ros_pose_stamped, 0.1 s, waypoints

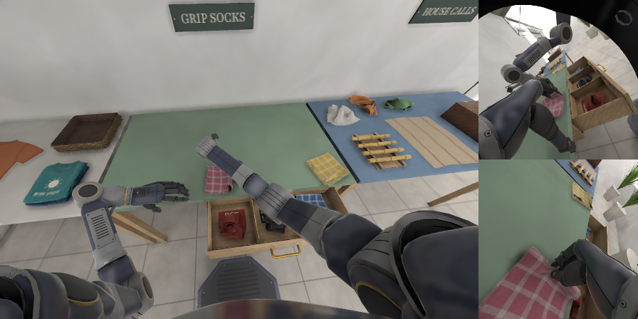R 524 -30 838, 0 11 -99, -1 -99 -11, 0, tips 15 38 125, 23 54 126, 2 50 127, -13 47 122, -27 49 110. L 370 210 918, 6 -42 -91, -11 90 -42, 96, tips 15 18 120, 21 -108 123, 4 -112 122, -12 -113 118, -28 -110 98. Base. Camera 108 -7 1491, 61 -7 -79, -12 -99 0
right_pose: {position: {x: 0.5239, y: -0.0298, z: 0.8379}, orientation: {x: -0.998, y: 0.003, z: 0.000, w: 0.056}}
right_gripper: {position: 0.0000}
right_thumb: {thumb_x: 0.0153, thumb_y: 0.0377, thumb_z: 0.1254}
right_index: {index_x: 0.0228, index_y: 0.0538, index_z: 0.1265}
right_middle: {middle_x: 0.0021, middle_y: 0.0503, middle_z: 0.1270}
right_ring: {ring_x: -0.0127, ring_y: 0.0471, ring_z: 0.1220}
right_little: {little_x: -0.0274, little_y: 0.0488, little_z: 0.1096}
left_pose: {position: {x: 0.3697, y: 0.2104, z: 0.9177}, orientation: {x: -0.062, y: 0.975, z: -0.215, w: 0.015}}
left_gripper: {position: 0.0960}
left_thumb: {thumb_x: 0.0147, thumb_y: 0.0183, thumb_z: 0.1198}
left_index: {index_x: 0.0207, index_y: -0.1077, index_z: 0.1233}
left_middle: {middle_x: 0.0037, middle_y: -0.1123, middle_z: 0.1219}
left_ring: {ring_x: -0.0124, ring_y: -0.1125, ring_z: 0.1184}
left_little: {little_x: -0.0279, little_y: -0.1096, little_z: 0.0980}
base: {forward: 0.0000, left: 0.0000, turn_left: 0.000}

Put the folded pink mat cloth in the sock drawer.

right_pose: {position: {x: 0.5235, y: -0.0248, z: 0.8492}, orientation: {x: -0.998, y: 0.004, z: -0.001, w: 0.062}}
right_thumb: {thumb_x: 0.0195, thumb_y: 0.0738, thumb_z: 0.1077}
right_index: {index_x: 0.0191, index_y: 0.0340, index_z: 0.1173}
right_middle: {middle_x: 0.0048, middle_y: 0.0387, middle_z: 0.1200}
right_ring: {ring_x: -0.0126, ring_y: 0.0468, ring_z: 0.1218}
right_little: {little_x: -0.0275, little_y: 0.0495, little_z: 0.1095}
left_pose: {position: {x: 0.3698, y: 0.2099, z: 0.9176}, orientation: {x: -0.064, y: 0.975, z: -0.214, w: 0.015}}
left_thumb: {thumb_x: 0.0146, thumb_y: 0.0186, thumb_z: 0.1194}
left_index: {index_x: 0.0210, index_y: -0.1120, index_z: 0.1204}
left_middle: {middle_x: 0.0037, middle_y: -0.1124, middle_z: 0.1219}
left_ring: {ring_x: -0.0124, ring_y: -0.1130, ring_z: 0.1186}
left_little: {little_x: -0.0278, little_y: -0.1097, little_z: 0.0979}
